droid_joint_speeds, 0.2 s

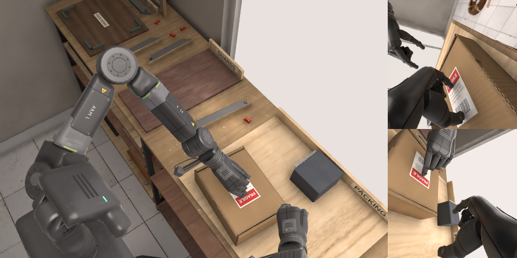R joints 74 67 -72 124 58 -45 0, 482 -199 163, 50 -7 -86, 49 84 22, 53, tips 15 1 125, 15 93 125, 6 43 74, -9 40 66, -22 39 60. L joints 122 21 -138 111 48 -6 22, 467 5 101, 51 -5 -86, 11 99 1, 35, tips 15 -12 124, 15 -81 125, 6 -43 74, -10 -40 66, -22 -39 60. Torso joints 309. Base. Camera 54 -307 1158, 34 44 -83, 79 -61 0

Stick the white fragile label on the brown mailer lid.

[0.00, 0.00, 0.00, 0.00, 0.00, 0.00, 0.00, 0.45, 0.000, 0.000, 0.000, 0.000, 0.000, 0.000, 0.000, 0.000, 0.000, 0.000, 0.000, 0.000, 0.000, 0.000, 0.000, 0.09, -0.13, 0.02, -0.01, 0.10, 0.00, 0.07, 0.65, 0.000, 0.017, 0.000, -0.001, -0.019, 0.000, 0.000, 0.000, 0.005, 0.000, 0.000, 0.006, 0.000, 0.000, 0.000, 0.000, 0.000, 0.000, 0.00]
